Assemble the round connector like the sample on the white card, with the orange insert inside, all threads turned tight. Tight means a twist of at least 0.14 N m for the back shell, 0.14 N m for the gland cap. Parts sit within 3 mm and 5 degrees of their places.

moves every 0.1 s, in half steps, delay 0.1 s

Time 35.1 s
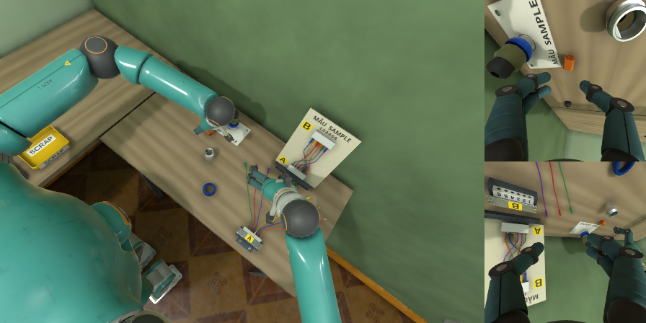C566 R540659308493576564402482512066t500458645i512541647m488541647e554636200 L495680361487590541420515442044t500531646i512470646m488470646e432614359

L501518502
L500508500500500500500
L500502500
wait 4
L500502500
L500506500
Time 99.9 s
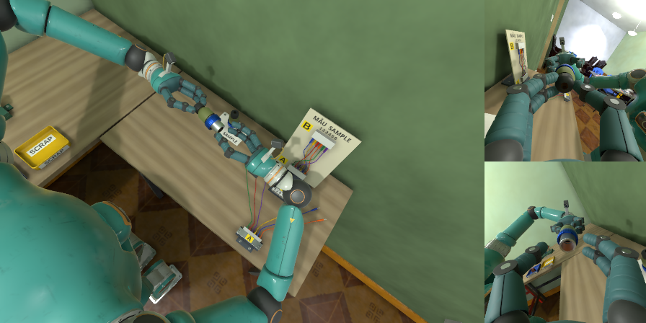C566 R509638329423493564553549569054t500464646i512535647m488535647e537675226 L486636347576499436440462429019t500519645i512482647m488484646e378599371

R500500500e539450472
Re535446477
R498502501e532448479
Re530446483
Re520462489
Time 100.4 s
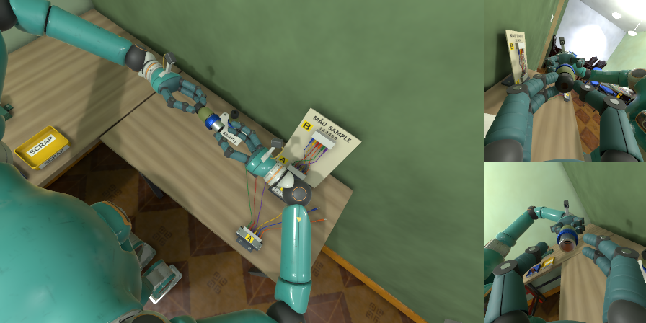C566 R509638329423493564553549569054t500464646i512535647m488535647e547661219 L486636347576499436440462429019t500519645i512482647m488484646e379599371

hold
Lt500480491i500520491m500516494
hold
hold
R496500501t500505500i500495500m500495500 Lt500476489i500523490m500518493
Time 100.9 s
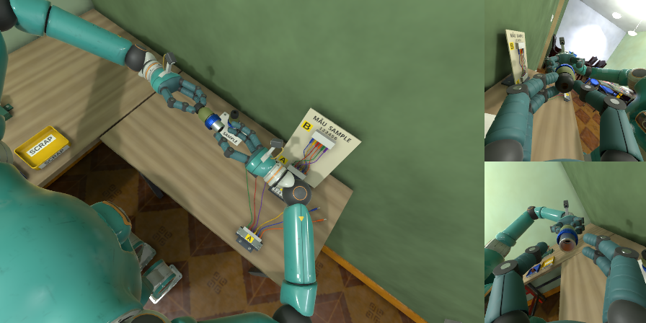C566 R509638329423493564553549569054t500464646i512535647m488535647e549656218 L486636347576499436440462429019t500519645i512482647m488484646e379599371

R492502503501502502500 Lt500473486i500525488m500521491
R488504507501504502500t500506500i500495500m500495500 Lt500472486i500526488
R486506508501506502500t500506500i500495500m500495500
R483506508501506502500t500506500i500495500m500495500
R483506508501504502500t500506500i500495500m500495500
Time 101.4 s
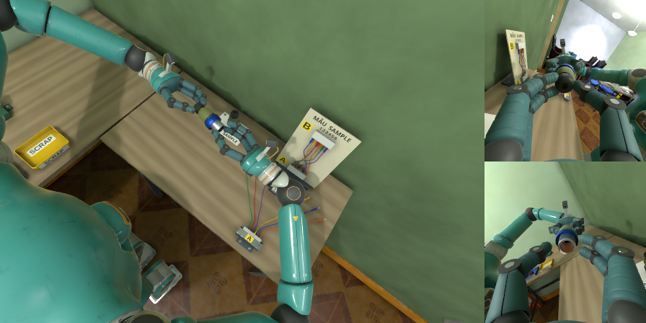C566 R506639330426492566555549568040t500471646i512529647m488528647e549658218 L486636347576499436440462429019t500519645i512482647m488484646e379599371

R488504507t500506500i500495500m500495500
R494502505500502500500t500506500i500495500m500495500
Rt500506500i500495500m500495500
Rt500506500i500495500m500495500
Rt500503500i500495500m500495500
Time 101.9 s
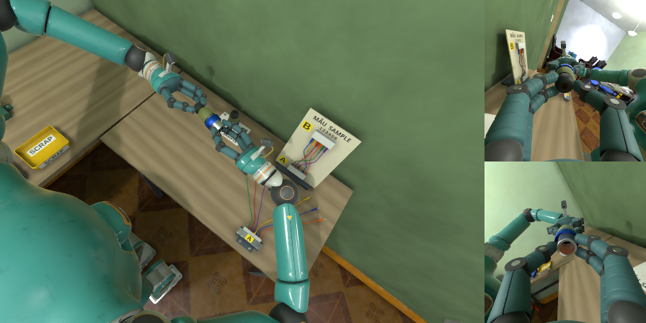C566 R504640332427491568556549567025t500480646i512522647m488521647e548659219 L486636347576499436440462429019t500519645i512482647m488484646e379599371

Rt500506498i500496499m500496499
Rt500517493i500488496m500488496
R500500500497500502500t500527486i500480492m500480492
R500500500489498512500t500530484i500477490m500478490 L500500500513502490500
R500500500476496522500i500476490m500477490 L500500500528506478500
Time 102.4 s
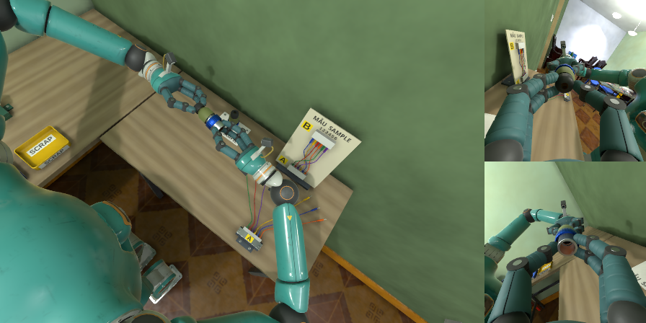C566 R504640332427491568555551566020t500483645i512520647m488519647e548659219 L486636347576499435440464429019t500519645i512482647m488484646e379599371

R500500500459494538500e515472496 L501500502547508463500
R500498500446494551500 L501500502561508449500e505512503
R501498502436492558500 L501500502571508438500
R501498502430490563500 L501500502577510433500
R501500502427490566500 L502502503580508434500
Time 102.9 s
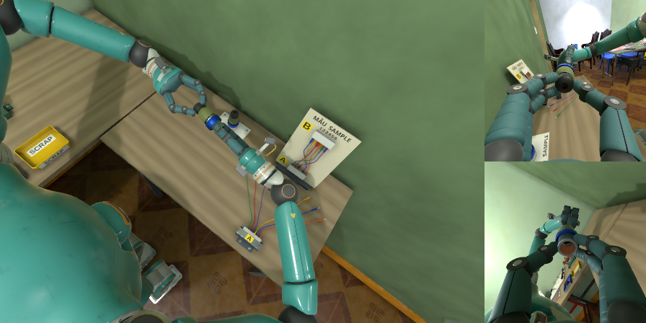C566 R504640332427491568520592533019t500483645i512520647m488519646e551652218 L487636347572502431434532432019t500519645i512482647m488484646e379602372

R501498502428492567500 L502500503580506431500e496506501
R501500502428492567500 L501498502580506431500
R500500500430490566500 L501498502580506431500
R500500500429490565500e511458504 L501498502579506429500
R501500502427490566500 L501498502578506428500
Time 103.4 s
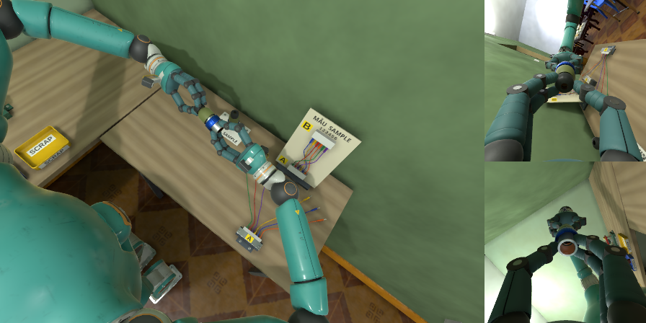C566 R504640332427491568459586468019t500483645i512520647m488519646e554643218 L487636347572508431477597488019t500519645i512482647m488484646e377605372

R501500502428490567500 L500498500578506428500
R500502500428492567500 L500498500578508428500
R498502501427490566500e505460506 L500496500578510428500
R498500501427490566500 L500498500578510428500
R500500500429490565500 L500498500577508426500
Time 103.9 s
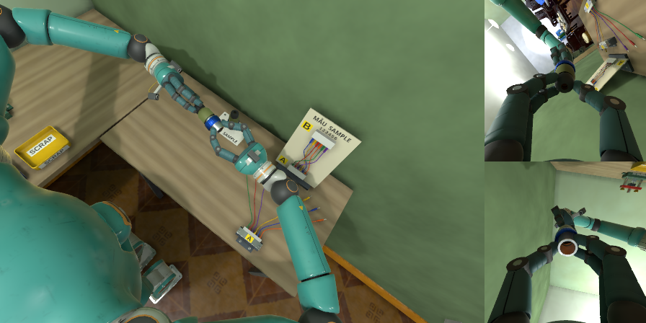C566 R504640332427492568431510428019t500483645i512520647m488519646e556632219 L487635347573509432543572555019t500519645i512482647m488484646e374612373

R499504498428490567500 L502500499577508426500e493524501
R500502500428492567500 L502496499578508428500
R497502500427492566500 L500496497578510428500
R497502500427490566500e502466512 L499498498578510428500
R497502500428490567500 L499498498578508428500
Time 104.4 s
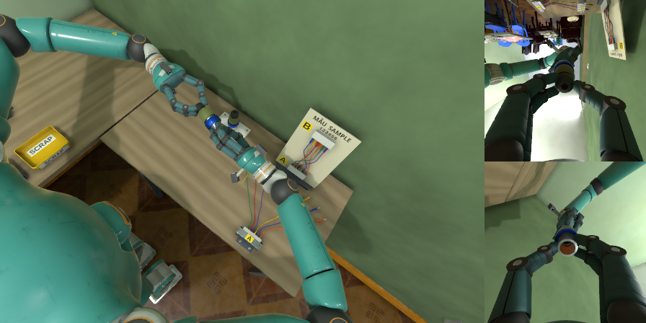C566 R504640332427492568458426447019t500483645i512520647m488519646e557624221 L487635347573508432568481570019t500519645i512482647m488484646e372619373

R497502500428492567500 L499500496578508428500e493528498
R499500498429492565500 L499498496577510426500
R499500498427490566500 L500500497577510426500
R498504501427490566500 L500502497576510429500
R498500501427490566500e497472512 L499500498576510429500e498532497
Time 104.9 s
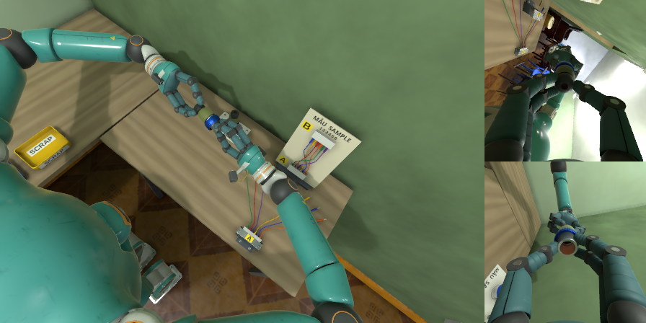C566 R504640332427492568519402509019t500483645i512520647m488519646e557617224 L487635347573508432530407521019t500519645i512482647m488484646e371628372

R497500500427492566500 L499502498577510426500
R497500500428492567500 L500502497577510426500
R499498498433492561500e496476511 L500502497572508433500e502534493
R500498500459494538500 L500500497543506458500
R498500501486498514500 L499500498516502485500
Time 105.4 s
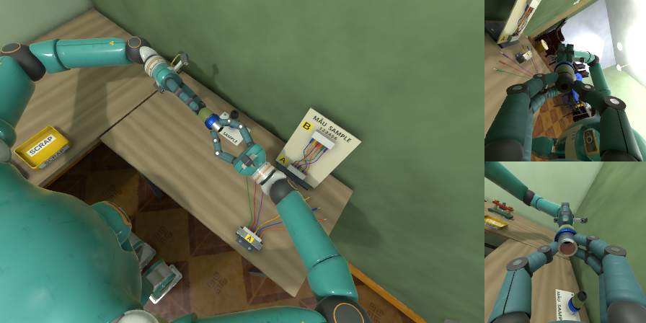C566 R504640332427492568562451561019t500483645i512520647m488519646e556610227 L487636347573508432468416455019t500519645i512482647m488484646e371638371

L502502499
L502498499
Lt500479491i500520492m500517494
Lt500493498i500507498m500506499
Lt500501500i500499500m500499500
Lt500502500i500498500m500498500
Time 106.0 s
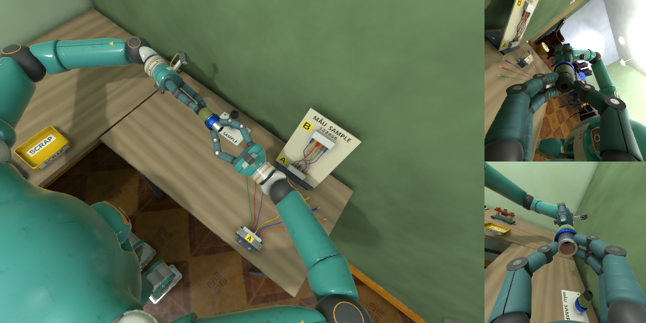C566 R504640332427491568564455563019t500483645i512520646m488519646e556610227 L486636347573508432466419453020t500520645i512482647m488483647e371639371

Lt500503500i500497500m500497500
Lt500504500i500497500m500496500
Lt500509500i500490500m500489500
Lt500507500i500490499m500488499
Rt500528486i500475489 Li500493499m500489499
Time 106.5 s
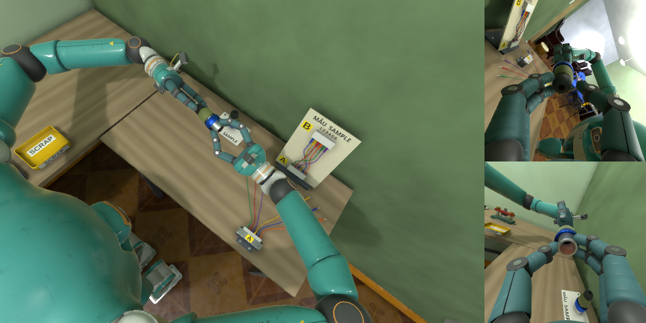C566 R504641332427491568564455563019t500483645i512520647m488519646e556610227 L487636346573508432465419453036t500527645i512474647m488475647e371639371

Li500498500m500496500
R500498500502500499500 L500500500498500501500i500501500m500501500
R500498500508500494500 L500500500491500507500
R500500500518502483500 L500500500482498517500m500503500
R501500502533504468500 L501498502467494532500
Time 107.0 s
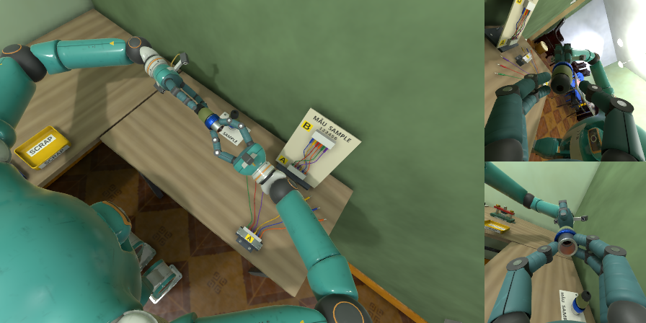C566 R503640332427492568562450561019t500483645i512520647m488519646e556610227 L487636346573508432469415457043t500530645i512470647m488470646e371639371

R503500500549506456500 L501498502449492546500
R503500500563506445500e502516496 L500498503436492558500
R502500503571508435500 L501500502428490567500
R502498503578508430500 L502500503422490572500e499456506
R501500502578510430500 L501500502419490572500
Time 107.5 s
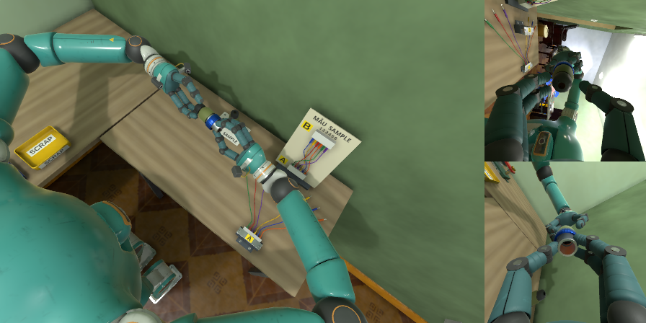C566 R504641333426492567526405517019t500483645i512520647m488519646e556614226 L487635347574508433519402509042t500530645i512470647m488471646e370632372

R501498502576510432500 L500500503421490571500
R501496502578510430500 L498502501422490572500
R501496502578510430500e501522492 L501502502422490572500
R500496500578510430500 L500500500421490571500
R500496500578510430500 L500502500421490571500e506464501
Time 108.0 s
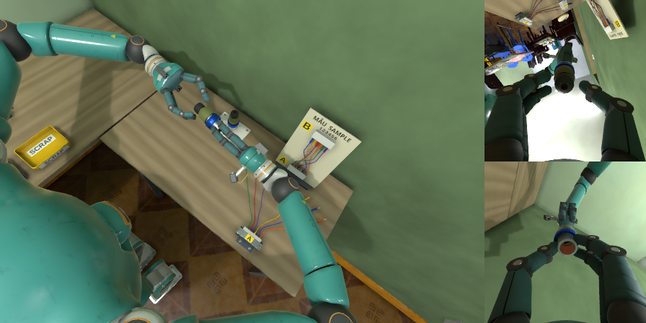C566 R504640333427491567462423449019t500483645i512520646m488519646e557622223 L487636347574508433565465568042t500530645i512470647m488471646e371623373

R500496500578510430500 L500502500421490574500
R502496499578510430500 L500500500421490574500
R502498499576510432500 L497502500421490571500
R500496500576510432500 L497502500421490571500
R499496498578510430500e497530492 L499502498421492571500
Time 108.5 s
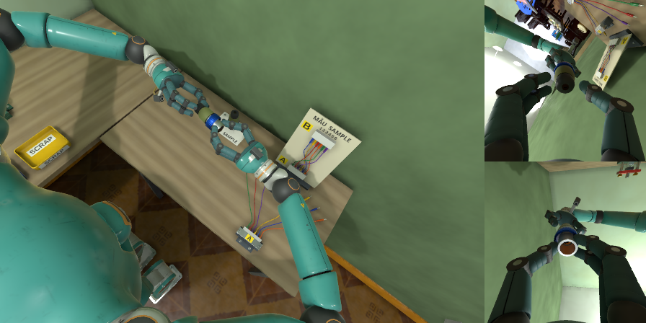C566 R505639333426491567432510427019t500483645i512520646m488519646e556631221 L487636347574509434548562562042t500530645i512470647m488471646e372614373

R498496497578510430500 L500500497421492571500e512468498
R498498497578510430500 L499500498421490571500
R498498497578510430500 L499498498422490572500
R498498497576510432500 L499500498422490572500
R499498498576510432500e490534497 L499498498419490572500
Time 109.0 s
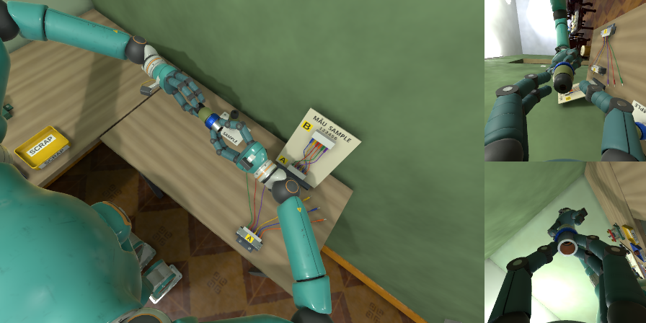C566 R504639332426492567463588471019t500483645i512520646m488519646e555640219 L487636347574509433486599498042t500530645i512470647m488471646e374607372

R499500498576508435500 L499500498422490570500
R499500498568508441500 L499498498430492563500
R499502498557508449500 L499500498441494552500e510476497
R499500498541506465500 L500498500457496536500
R499500498524502478500 L500498500475496523500
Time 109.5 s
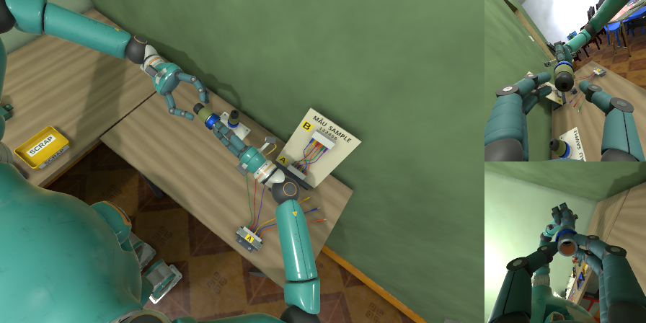C566 R504639332426491567517594531019t500483645i512520646m488519646e552650218 L486636346573509433441556443042t500530645i512470647m488471646e377600371

R499500498513500490500 L500500500489498512500
hold
R500500500500500500500
hold
hold
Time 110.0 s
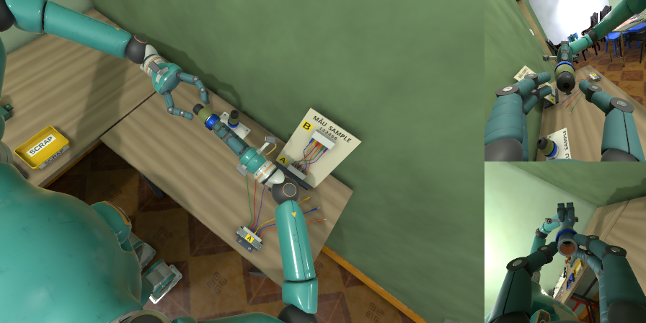C566 R504639332426491567524589538019t500483645i512520646m488519646e551652219 L486636346573509433437547438042t500530645i512470647m488471646e377599371

L499500498499496498500t500496500i500504500m500504500
L498500494499494498500t500495500i500505500
L498500494499494498500t500495500i500505500m500504500
L499500498499496498500t500495500i500505500m500504500
L499500498t500495500i500505500m500504500
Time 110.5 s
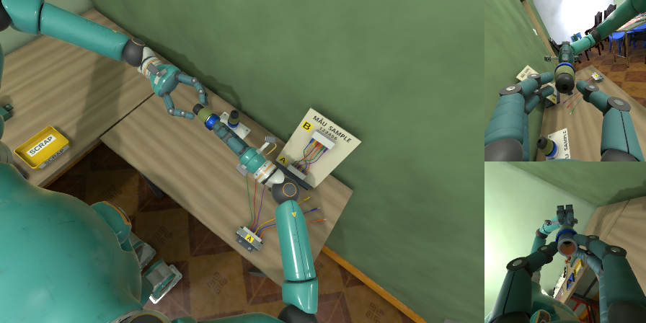C566 R504639332426491567524590538019t500483645i512520646m488519646e551652219 L486636346576508436440547435033t500525645i512475647m488475646e375600371

Lt500495500i500505500m500504500
Lt500495500i500505500m500504500
Lt500495500i500505500m500504500
Lt500501500i500500499m500504500
R500500500498500501500 L500500500503500498500t500490496i500508497m500507498
R500500500489498509500 L500500500513500490500t500478490i500516494m500515494
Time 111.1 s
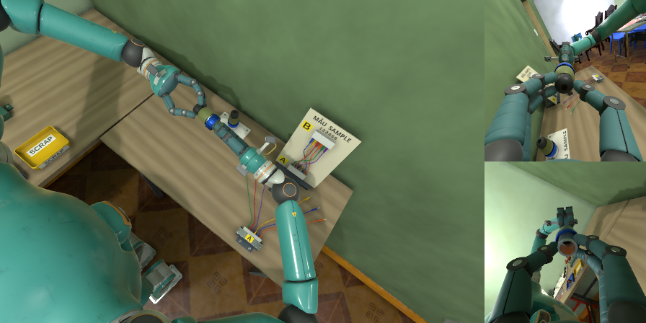C566 R504639332426491567523590538019t500483645i512520646m488519646e551652218 L486636346576507436441547435024t500521646i512480646m488480647e375600371

R500498500475496520500e508476501 L500500500525502480500t500470484i500522491m500521491
R501498502459494535500 L500500500543504464500t500472485
R501500502445494546500t500527487 L501502502558506451500t500473486i500522491m500521491
R501500502436492554500 L501504502568508444500
R500498503429490559500 L501500502574508439500
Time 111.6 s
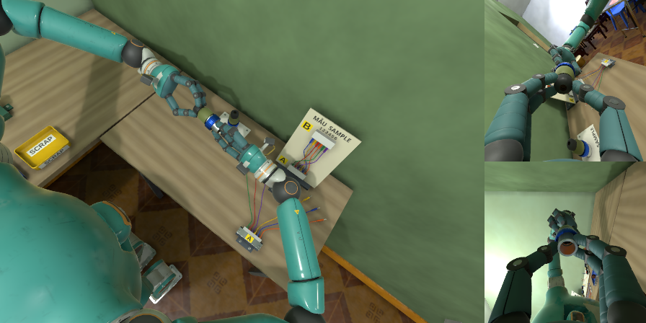C566 R504639332425493566494600504019t500483645i512520646m488519646e553646219 L486636346576507436460583461019t500517644i512481646m488481646e373603371

R501500504426490561500e512454508 L501500502577508436500
R501500502426490561500 L501500502577508436500e494518502
R501500502426490561500 L503500500579508435500
R501500502426490561500 L503500500579508435500
R500502503427492563500 L501500502577508436500
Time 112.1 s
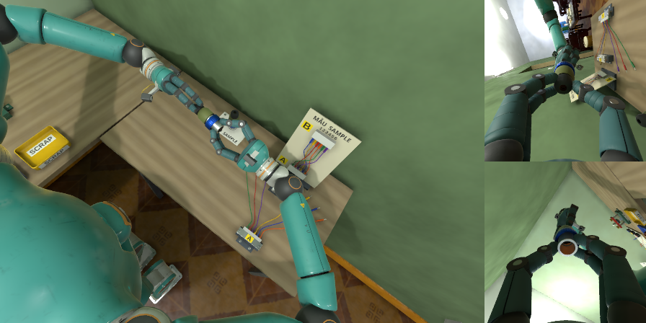C566 R504639332424494564446560442019t500483645i512520646m488519646e556635221 L487636346576507436518593532019t500517644i512481646m488481646e372609372

R500502503427492563500 L501500502577508436500
R498502501426492561500e502466509 L501500502577508436500e496520501
R498500501426492561500 L502498499577508436500
R500502500425492563500 L502498499577508433500
R500504500426492561500 L502500499576508435500
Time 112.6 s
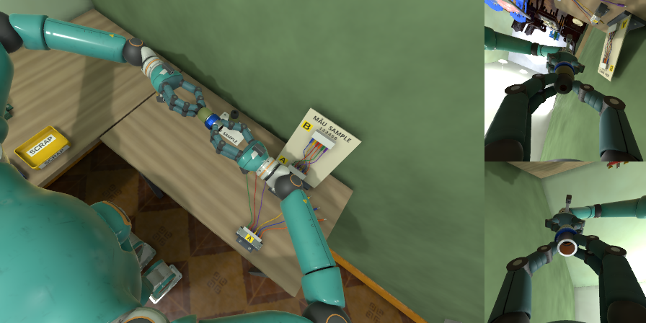C566 R504639333424493564439474425019t500483645i512520646m488518646e556627223 L487636346576507435561525575019t500517644i512481646m488481646e370616372

R498502501426492561500 L502498499579506435500e494522499
R497502500425492563500 L500498500579506435500
R500498500506500495500 L500500500492500506500
hold
hold
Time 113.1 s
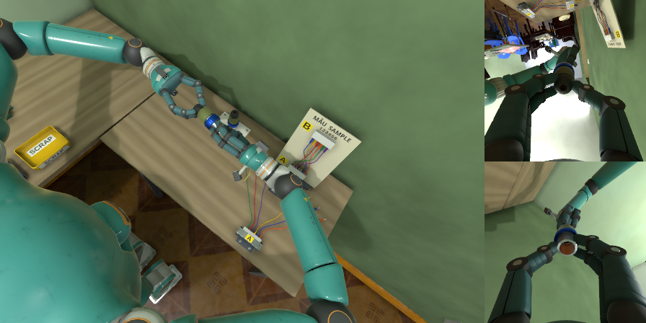C566 R504640333423493564455435439019t500483645i512520646m488518646e557623224 L487636346576507435565480574019t500517644i512482646m488481646e369621373

hold
hold
hold
R500500500489500509500 L500500500513500490500
R499500498473498521500 L500498500527500479500
R499502498456496535500 L500498500541502465500
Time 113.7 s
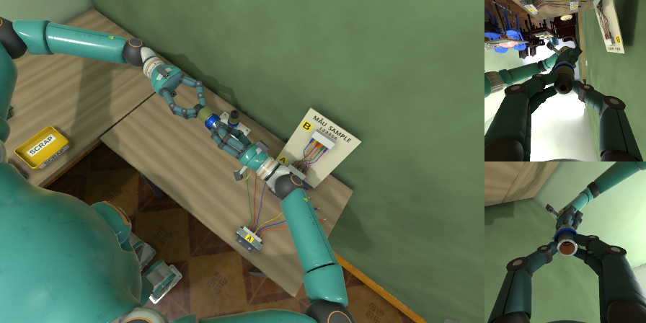C566 R505640333424493564456433440019t500483645i512519646m488518646e557624224 L487636346576507435564477573019t500517644i512481646m488481646e369621372

R499502498442494546500e499472508 L502498499553504455500
R497502500431492555500 L502498499564506446500
R496500498428492560500 L500496500571506441500
R496502498425494563500 L500498500572506440500
R498500497422492562500e497468510 L502498499572506440500e498528497
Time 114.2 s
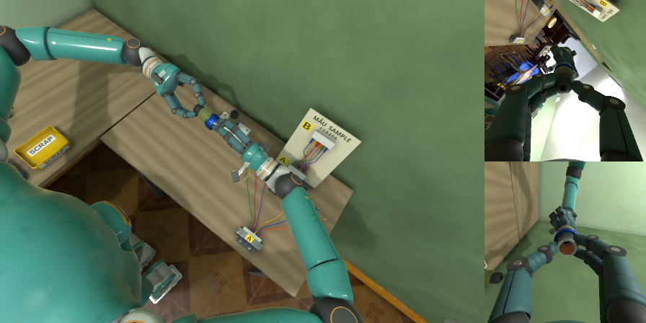C566 R504640332423494564497401486019t500483645i512520646m488518646e556617226 L487635346577508436543421543019t500517644i512481646m488481646e368627372

R498500497423492561500 L500498497571506438500t500474487m500522490
R497500500423492561500 L500498497571506438500
R496500498423492564500 L500498497571506438500
R496500498423492564500e496472514 L500496497572508440500e503532495
R497500500422492562500 L500498497574508439500
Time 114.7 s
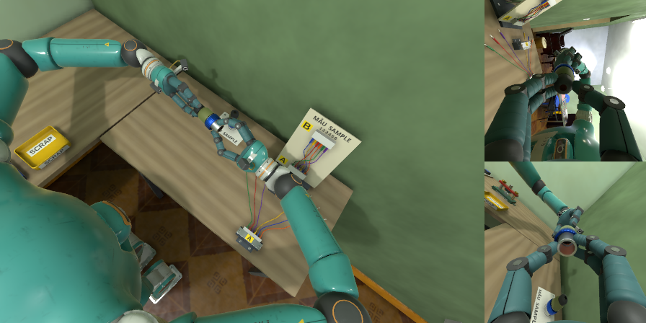C566 R504640332423494563549431553019t500482645i512519646m488518646e556610228 L487635346577506437489403477019t500517644i512481646m488481646e368637371

R497496500423492561500 L499498498574506439500
R499498498422492562500t500528486i500476489m500479492 L500500497572506440500e507536492
R499498498428492557500 L500500497568508444500
R498498501455496536500 L502500499543504464500
L500500500
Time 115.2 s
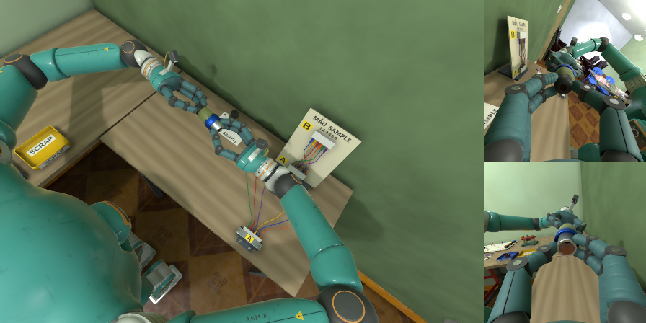C566 R503639331422494563561516577019t500482646i512519646m488518646e554603231 L487635345577506436444457429019t500518644i512482646m488481646e369646369

L499498498502500499500
R500500500500500500500
R500500500 L502500499
Lt500480492i500517494m500517494
Lt500493497i500506498m500506498
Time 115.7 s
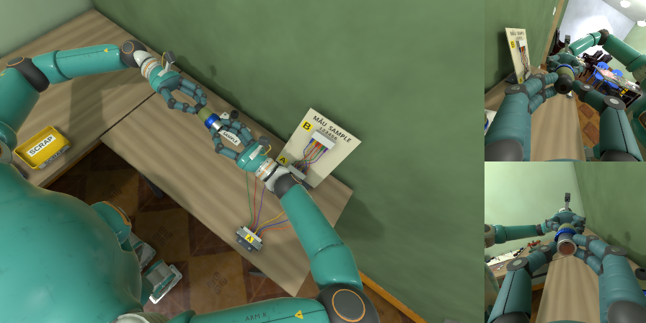C566 R503639332423494563560525576019t500482646i512519646m488518646e554603231 L486635345577506437442465426019t500518644i512482646m488481646e369647368

Lt500501500i500499500m500499500
Lt500502500i500498500m500498500
Lt500502500i500497500m500497500
Lt500503500i500496500m500496500
Lt500509500i500492500m500491500
Lm500491500
hold
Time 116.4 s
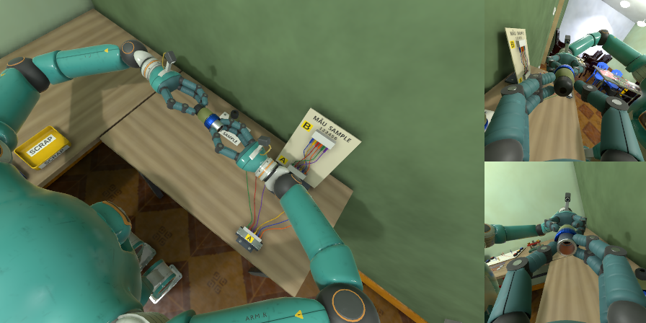C566 R503639332423494563560525576019t500482646i512519646m488518646e554603231 L487635345577506437442465426031t500524645i512476646m488475646e370647368

Lm500499500
R500500500502500499500 L500500500498500501500t500501501m500501501
R500500500511502494500 L500500500492500509500
R500500500522504485500e502506496 L501498502484500518500
R500500500539508472500 L501498502468498533500m500501500
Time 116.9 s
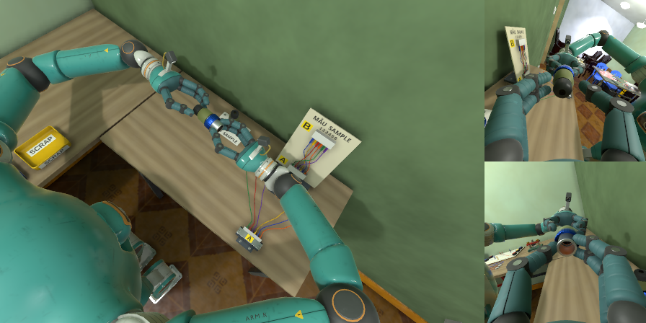C566 R503639332423494563561522576019t500482646i512519646m488518646e554603231 L487635345577507437443462427042t500530646i512471646m488470647e370646369

R500500500556512455500 L500498503451496547500
R500502500571512441500e506524485 L500498503433494561500e499452511
R503500500582512432500 L501498502424494571500
R501500502588512430500 L501500502421492574500
R501500502589514429500e506536488 L502502503419490572500
